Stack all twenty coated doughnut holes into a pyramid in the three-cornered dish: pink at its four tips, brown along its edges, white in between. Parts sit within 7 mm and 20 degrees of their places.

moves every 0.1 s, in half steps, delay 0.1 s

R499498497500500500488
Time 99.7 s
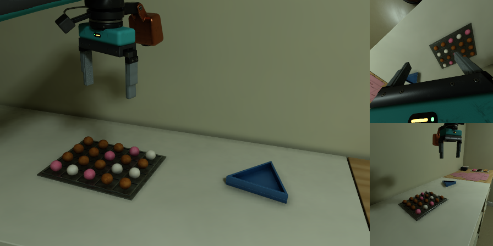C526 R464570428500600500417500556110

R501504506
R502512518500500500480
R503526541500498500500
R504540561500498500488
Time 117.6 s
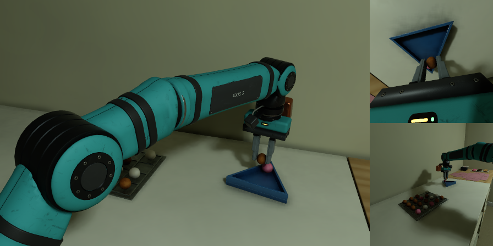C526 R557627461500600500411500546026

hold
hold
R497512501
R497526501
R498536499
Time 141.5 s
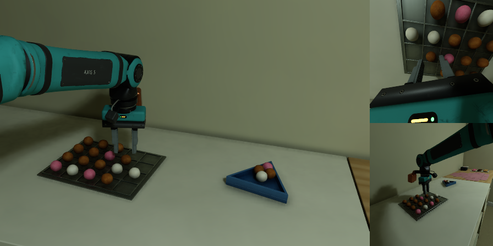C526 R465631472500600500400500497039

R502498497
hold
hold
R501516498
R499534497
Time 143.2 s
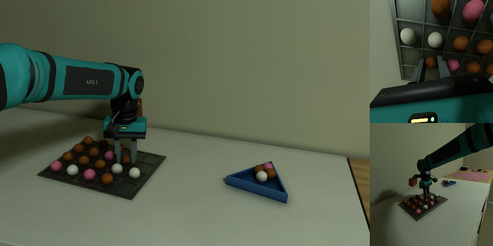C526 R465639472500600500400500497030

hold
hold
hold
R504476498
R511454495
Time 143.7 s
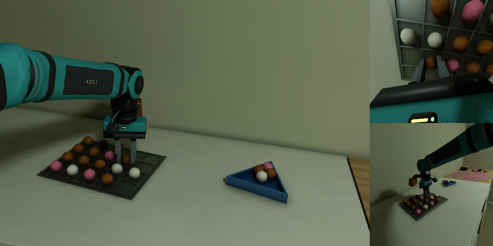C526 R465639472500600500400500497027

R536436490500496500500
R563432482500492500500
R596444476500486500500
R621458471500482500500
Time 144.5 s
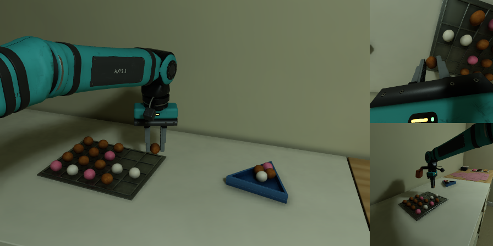C526 R492626466500600500401500484027

R646496464500478500500
R646498464500478500500
R645498465500478500500
R645498465501480498500
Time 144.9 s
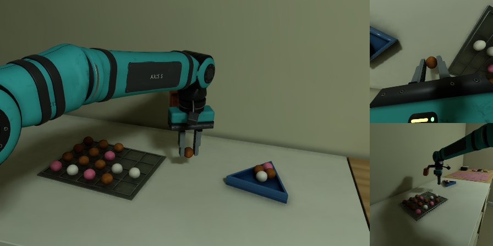C526 R514626461499600500404499473027

R645498465501480498500
R645498465499478497500
R645498465498478499500
R645498465498478499500
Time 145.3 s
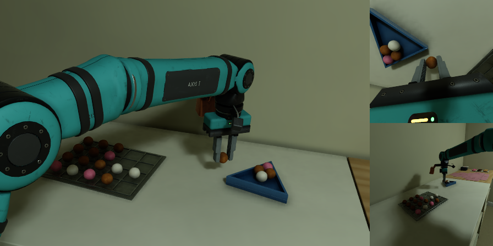C526 R537626456499600500408500462027

R633500467500478500500
R620502470501480498500
R593506477501482498500
R570508482499484497500
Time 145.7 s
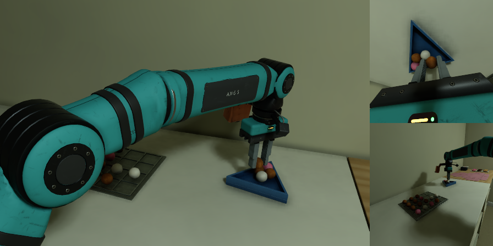C526 R558626452499600500413500451027

R540506491
hold
R504498498500498500500
R498496499
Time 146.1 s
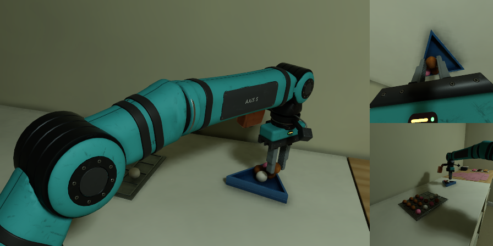C526 R565627450500600500416500446027

hold
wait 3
R496496499
R494496501
hold
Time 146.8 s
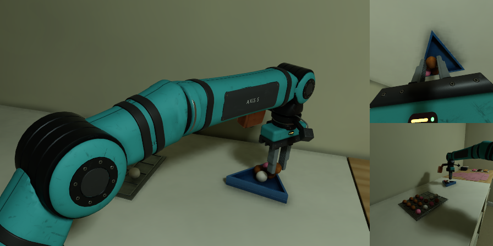C526 R565627450500600500416500446027

R494496501
hold
hold
hold
R498512499
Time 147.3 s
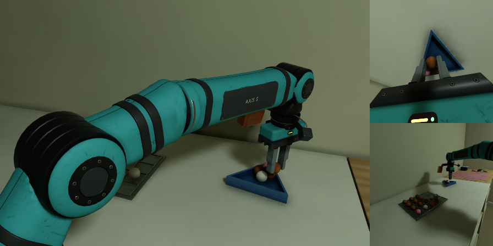C526 R565627451500600500416500446027

R498526499
R498536499
R497536501
R496526499
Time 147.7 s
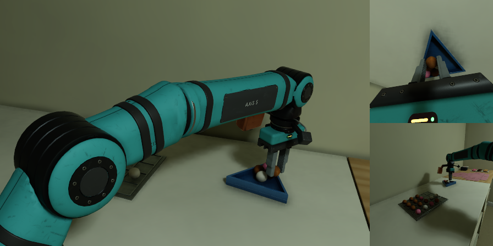C526 R565631451500600500416500446027

R496518499500500500512
hold
R498502499
hold
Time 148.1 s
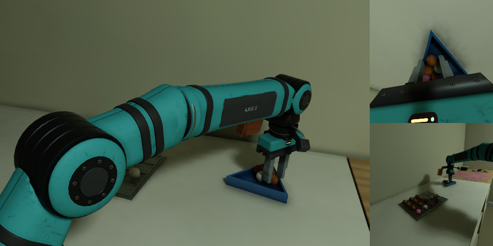C526 R565635451500600500416500446039

R498494499
R493476500
R483458500
R452452499501504498500
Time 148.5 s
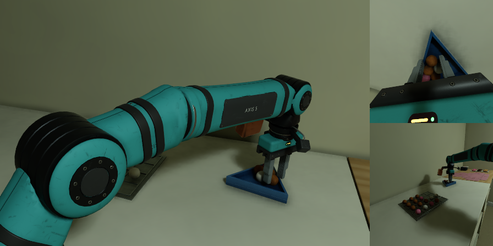C526 R564634451499600500416499446039

R417458497501508498500
R381474497500514500500
R360484496500518500500
R347492497500520500500
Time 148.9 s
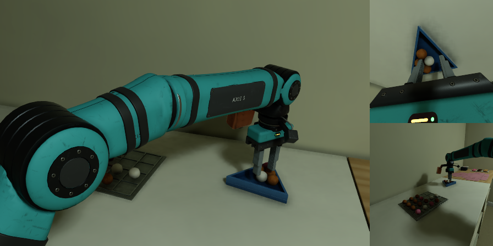C526 R552628450500600500413500450039

R344496495500522500500
R341496496500522500500
R341496496500522500500
R341496496500522500500
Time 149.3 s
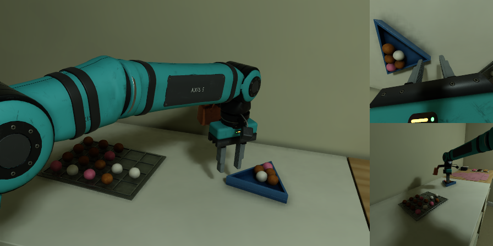C526 R528628450500600500408500460039

R341496496500522500500
R342498494499522502500
R344498495501520503500
R344498495501520503500
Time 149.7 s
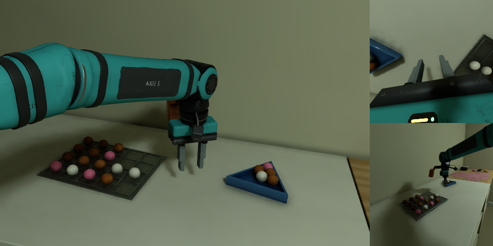C526 R504628449501600500404501472039

R342496494502520501500
R341498496500522500500
R344498495500522500500
R355502496500522500500
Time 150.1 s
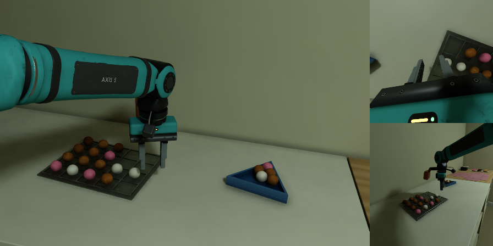C526 R480628448500600500402500483039

R371506494502522501500
R399512496502520501500
R427518497501516503500
R458516498499510502500
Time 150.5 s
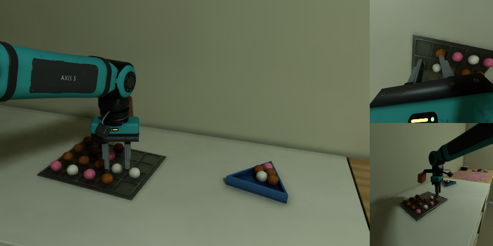C526 R460629447501600500400501494039

hold
hold
hold
hold
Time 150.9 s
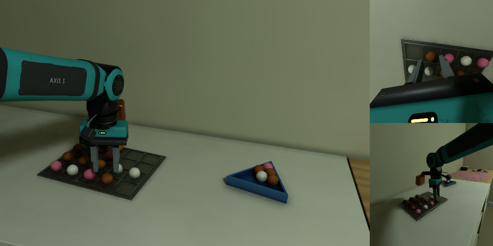C526 R456631447500600500400500497039

hold
hold
R502498497
R503498495
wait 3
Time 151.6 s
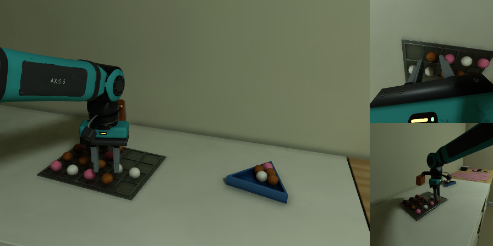C526 R457631447500600500400500497039

R499518497
R499536497
R499548497
R499544497
R499528497
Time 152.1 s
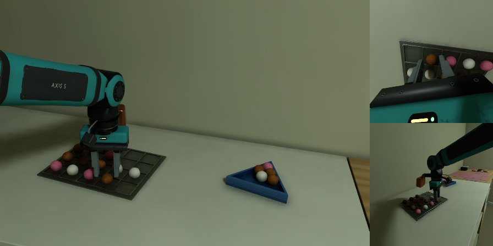C526 R457635447500600500400500497039

hold
hold
R501498498502500501497
R501496498502500501496
